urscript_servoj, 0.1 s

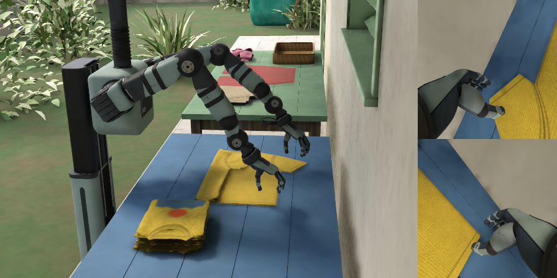R joints 122 -1 6 99 6 15 1, 581 -166 856, 2 0 -100, 100 1 2, 50, tips 13 10 104, 18 70 105, 4 74 105, -11 74 102. L joints 107 17 29 70 8 -7 -45, 660 159 858, 2 -1 -100, -90 43 -2, 55, tips 13 -5 104, 18 -70 105, 3 -74 105, -10 -74 102. Torso joints 725. Base. Camera 690 -1842 1640, -17 93 -34, 99 17 -4
servoj([2.1309, -0.0132, 0.1128, 1.7253, 0.1075, 0.2602, 0.0190]) # right
rq_move(98) # right
set_thumb([0.013, 0.010, 0.104]) # right
set_index([0.018, 0.070, 0.105]) # right
set_middle([0.004, 0.074, 0.105]) # right
set_ring([-0.011, 0.074, 0.102]) # right
servoj([1.8677, 0.3049, 0.4984, 1.2234, 0.1351, -0.1280, -0.7926]) # left
rq_move(81) # left
set_thumb([0.013, -0.005, 0.104]) # left
set_index([0.018, -0.070, 0.105]) # left
set_middle([0.003, -0.074, 0.105]) # left
set_ring([-0.010, -0.074, 0.102]) # left
set_torso([0.725])
set_base([0.000, 0.000, 0.0000])

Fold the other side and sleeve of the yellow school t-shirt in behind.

servoj([2.1101, -0.0118, 0.1107, 1.7196, 0.1038, 0.2805, 0.0178]) # right
rq_move(142) # right
set_thumb([0.013, 0.015, 0.105]) # right
set_index([0.018, 0.064, 0.106]) # right
set_middle([0.004, 0.062, 0.105]) # right
set_ring([-0.011, 0.063, 0.102]) # right
servoj([1.8478, 0.3099, 0.4930, 1.2133, 0.0987, -0.1278, -0.8222]) # left
rq_move(141) # left
set_thumb([0.013, -0.016, 0.104]) # left
set_index([0.018, -0.063, 0.105]) # left
set_middle([0.003, -0.062, 0.105]) # left
set_ring([-0.011, -0.063, 0.102]) # left
set_base([0.000, 0.000, -0.0001])
